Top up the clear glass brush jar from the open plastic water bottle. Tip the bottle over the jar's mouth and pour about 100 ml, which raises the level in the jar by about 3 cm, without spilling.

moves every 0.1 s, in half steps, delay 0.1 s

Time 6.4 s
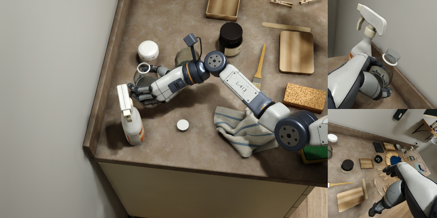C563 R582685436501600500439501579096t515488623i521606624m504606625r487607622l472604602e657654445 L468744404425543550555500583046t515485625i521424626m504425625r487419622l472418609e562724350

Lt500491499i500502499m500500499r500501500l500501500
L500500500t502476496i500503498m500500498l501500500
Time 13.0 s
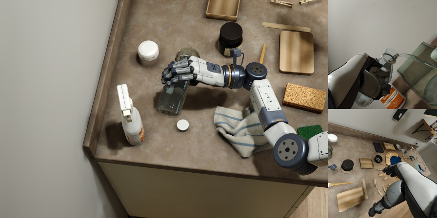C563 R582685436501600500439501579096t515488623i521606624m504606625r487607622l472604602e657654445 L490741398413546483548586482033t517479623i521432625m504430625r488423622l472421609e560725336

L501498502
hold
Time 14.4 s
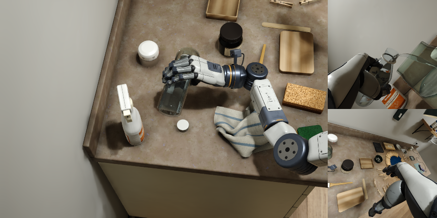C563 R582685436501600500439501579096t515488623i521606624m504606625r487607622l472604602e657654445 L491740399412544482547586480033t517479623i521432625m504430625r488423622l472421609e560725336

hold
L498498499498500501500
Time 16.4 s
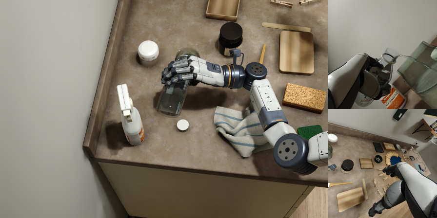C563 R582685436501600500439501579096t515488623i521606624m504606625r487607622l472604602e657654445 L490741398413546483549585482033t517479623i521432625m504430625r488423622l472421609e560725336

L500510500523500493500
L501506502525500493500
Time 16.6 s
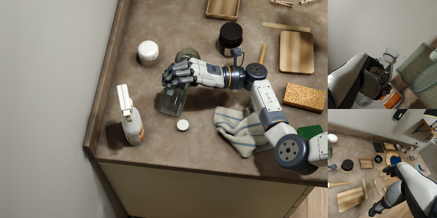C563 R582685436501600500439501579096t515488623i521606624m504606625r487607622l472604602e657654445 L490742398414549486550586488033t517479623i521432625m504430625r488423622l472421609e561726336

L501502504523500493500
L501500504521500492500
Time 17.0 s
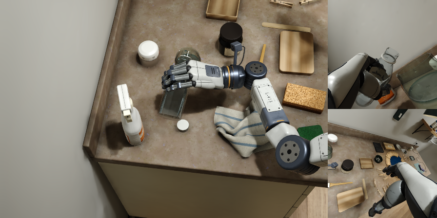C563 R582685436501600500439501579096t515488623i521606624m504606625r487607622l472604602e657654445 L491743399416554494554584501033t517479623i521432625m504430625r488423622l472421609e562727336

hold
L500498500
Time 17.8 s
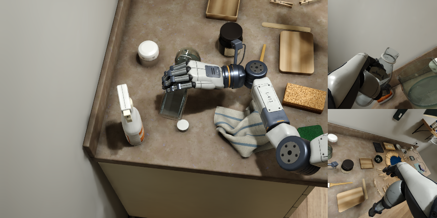C563 R582685436501600500439501579096t515488623i521606624m504606625r487607622l472604602e657654445 L491743400417556498556582506033t517479623i521432625m504430625r488423622l472421609e562727336

L492490494518496497500
L487486491526494497500
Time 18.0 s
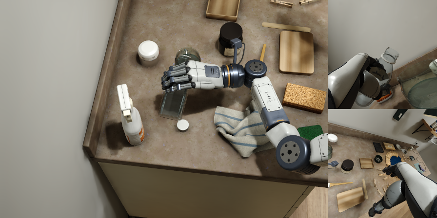C563 R582685436501600500439501579096t515488623i521606624m504606625r487607622l472604602e657654445 L491743400418557499557582509033t517479623i521432625m504430625r488423622l472421609e562727336

L485486492534494494500
L483486492536494494500
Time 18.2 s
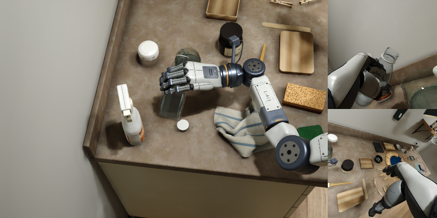C563 R582685436501600500439501579096t515488623i521606624m504606625r487607622l472604602e657654445 L489742399418558502557580516033t517479623i521432625m504430625r488423622l472421609e561726336

L483484492536492494500
L483486492536492494500
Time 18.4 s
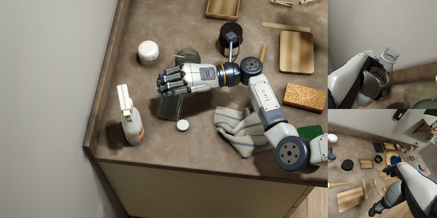C563 R582685436501600500439501579096t515488623i521606624m504606625r487607622l472604602e657654445 L487740398420559509559575531033t517479623i521432625m504430625r488423622l472421609e561726336

L482486495536494494500
L482488495534494494500
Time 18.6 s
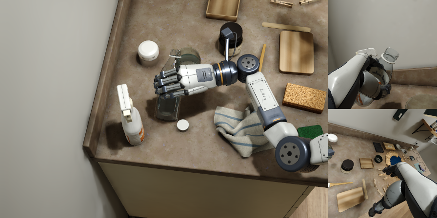C563 R582685436501600500439501579096t515488623i521606624m504606625r487607622l472604602e657654445 L485739398421560515560568543033t517479623i521432625m504430625r488423622l472421609e561726336

L480490497534492496500
L479492500536492496500
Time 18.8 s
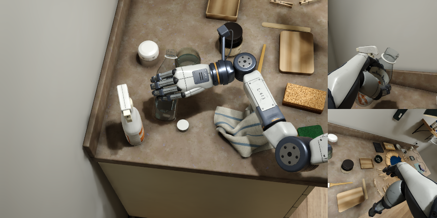C563 R582685436501600500439501579096t515488623i521606624m504606625r487607622l472604602e657654445 L484738397422560520560562550033t517479623i521432625m504430625r488423622l472421609e561726337

L478494504538492493500
L477496507536492494500
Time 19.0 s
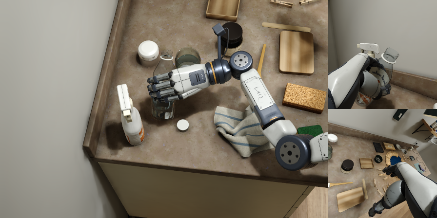C563 R582685436501600500439501579096t515488623i521606624m504606625r487607622l472604602e657654445 L481737398423557527559551562033t517479623i521432625m504430625r488423622l472421609e562726338

L476498511536494494500
L474504518536494494500
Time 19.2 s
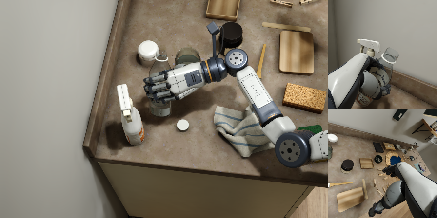C563 R582685436501600500439501579096t515488623i521606624m504606625r487607622l472604602e657654445 L478736398423555532559541570033t517479623i521432625m504430625r488423622l472421609e562726341

L473506522536492494500
L474508524534492494500
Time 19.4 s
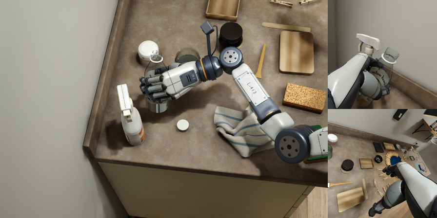C563 R582685436501600500439501579096t515488623i521606624m504606625r487607622l472604602e657654445 L475736401424553538558529576033t517479623i521432625m504430625r488423622l472421609e562725344

L477512521528494496500
L483522513520496496500
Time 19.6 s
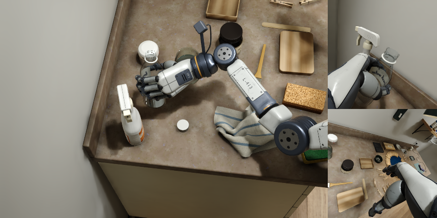C563 R582685436501600500439501579096t515488623i521606624m504606625r487607622l472604602e657654445 L472737403424549542556517581033t517479623i521432625m504430625r488423622l472421609e562724348

L492526507512498499500
L497522503
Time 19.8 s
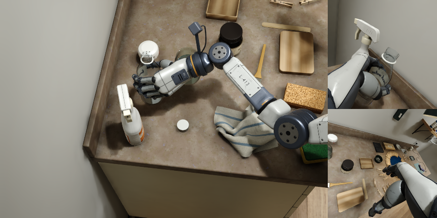C563 R582685436501600500439501579096t515488623i521606624m504606625r487607622l472604602e657654445 L470739405424547545555510583033t516479623i521432625m504430625r488423622l472421609e562723351

L500518500
L500514500
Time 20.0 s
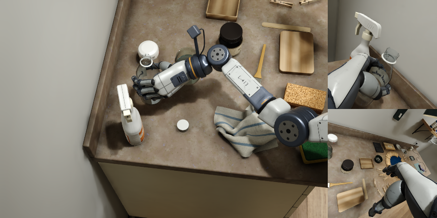C563 R582685436501600500439501579096t515488623i521606624m504606625r487607622l472604602e657654445 L470742406424545546554508584033t516479623i521432625m504430625r488423622l472421609e562723352

L500510500t502477495r500504499
hold
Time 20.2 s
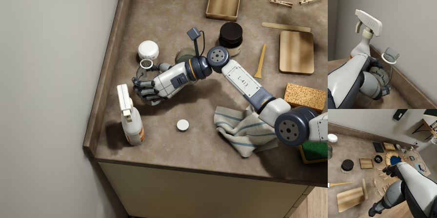C563 R582685436501600500439501579096t515488623i521606624m504606625r487607622l472604602e657654445 L470744406424545546555508583033t516479623i521432625m504430625r488423622l472421609e562723353

L502502499
hold
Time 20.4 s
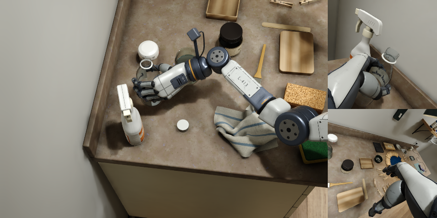C563 R582685436501600500439501579096t515488623i521606624m504606625r487607622l472604602e657654445 L470744406423545546555508583033t517479623i521432625m504430625r488423621l472421609e562723353

hold
Lt500488498i500506499m500504499r500502500l500501500
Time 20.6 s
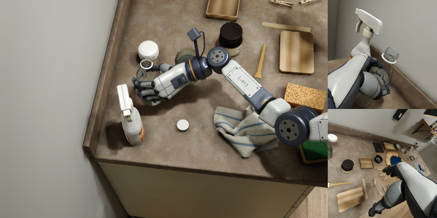C563 R582685436501600500439501579096t515488623i521606624m504606625r487607622l472604602e657654445 L470744406424545546555508583033t517479623i521432625m504430625r488423621l472421609e563723353

L500502500502500499500t499500500i500501500m500501500r500499500l500499500
Lt500502500i500498500m500498500r500498500l500498500
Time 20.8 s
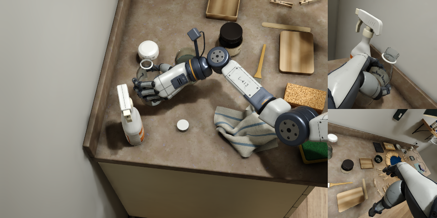C563 R582685436501600500439501579096t515488623i521606624m504606625r487607622l472604602e657654445 L470744406424546546555508583033t517479623i521432625m504430625r488423621l472421609e563723353

Lt500503500i500496500m500496500r500496500l500495500
Lt500509500i500487500m500488499r500491500l500491500
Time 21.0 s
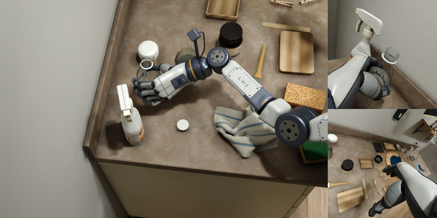C563 R582685436501600500439501579096t515488623i521606624m504606625r487607622l472604602e657654445 L470744406424545546555507583037t517482623i521430625m504429626r488422622l472420609e563723352

Lt499523501i500473500m500478500r500482500l500483496
Lt498527500i500468499m500474500r500480500l500483494
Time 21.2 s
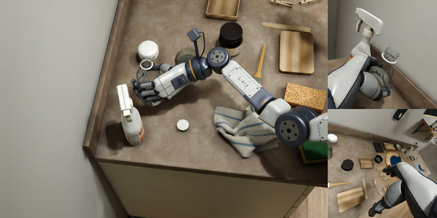C563 R582685436501600500439501579096t515488623i521606624m504606625r487607622l472604602e657654445 L470744406424545546555507583041t517483623i521427625m504426626r488420622l472417609e563723352

Lt498517500i500481499r500487500l500489496
Lr500494500
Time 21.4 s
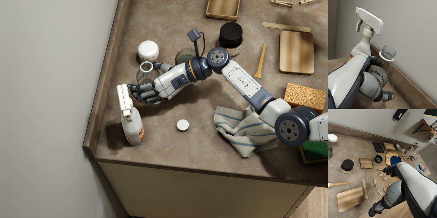C563 R582685436501600500439501579096t515488623i521606624m504606625r487607622l472604602e657654445 L470744406424545546555507583082t516503625i521403626m504407626r487405622l472403606e563723352

Lt500499500i500502500
Li500502501
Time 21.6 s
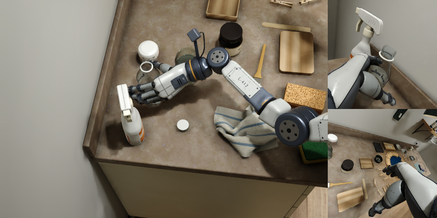C563 R582685436501600500439501579096t515488623i521606624m504606625r487607622l472604602e657654445 L470744406424545546555507583095t515509624i521397625m504399626r487399622l472399604e563723352

hold
hold
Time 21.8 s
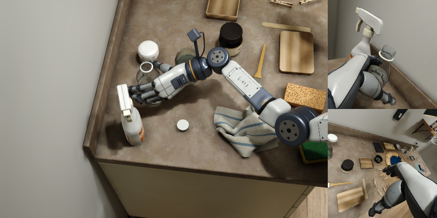C563 R582685436501600500439501579096t515488623i521606624m504606625r487607622l472604602e657654445 L470744406424545546555507583094t515507624i521398625m504398626r487399622l472401605e563723353

L510492493t500504499i500497499m500496500r500495500l500495497e496506480
L523484485498500501500t500505499i500495499m500495500
